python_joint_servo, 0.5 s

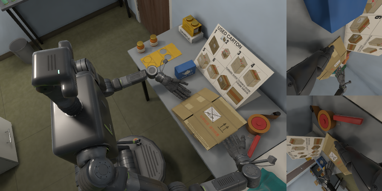R joints 48 26 -32 46 104 -76 68, 584 -149 165, -6 99 14, 35 15 -92, 29, tips 55 104 75, 27 144 97, 4 153 102, -18 144 97, -39 121 88. L joints 2 18 2 88 91 -53 84, 489 177 116, 46 -81 38, -44 16 88, 30, tips 55 -104 74, 27 -144 97, 3 -154 101, -18 -145 96, -39 -121 88. Torso joints 358. Base. Camera 224 -385 1123, 2 51 -86, 95 -27 -14
right.servo_j([0.842, 0.452, -0.564, 0.802, 1.815, -1.335, 1.185])
right.gripper.move(0.029)
right.move_thumb(0.055, 0.104, 0.075)
right.move_index(0.027, 0.144, 0.097)
right.move_middle(0.004, 0.153, 0.102)
right.move_ring(-0.018, 0.144, 0.097)
right.move_little(-0.039, 0.121, 0.088)
left.servo_j([0.033, 0.309, 0.037, 1.539, 1.582, -0.933, 1.461])
left.gripper.move(0.030)
left.move_thumb(0.055, -0.104, 0.074)
left.move_index(0.027, -0.144, 0.097)
left.move_middle(0.003, -0.154, 0.101)
left.move_ring(-0.018, -0.145, 0.096)
left.move_little(-0.039, -0.121, 0.088)
torso.move(0.358)
base.move(0.000, 0.000, 0.000)

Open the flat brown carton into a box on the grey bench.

right.servo_j([0.836, 0.446, -0.548, 0.844, 1.847, -1.354, 1.232])
right.gripper.move(0.026)
right.move_index(0.027, 0.144, 0.096)
right.move_middle(0.001, 0.145, 0.110)
right.move_ring(-0.021, 0.134, 0.107)
right.move_little(-0.040, 0.122, 0.085)
left.servo_j([0.048, 0.279, 0.014, 1.529, 1.582, -0.920, 1.459])
left.gripper.move(0.028)
left.move_index(0.027, -0.144, 0.096)
left.move_middle(0.004, -0.149, 0.107)
left.move_ring(-0.021, -0.133, 0.108)
left.move_little(-0.040, -0.123, 0.085)
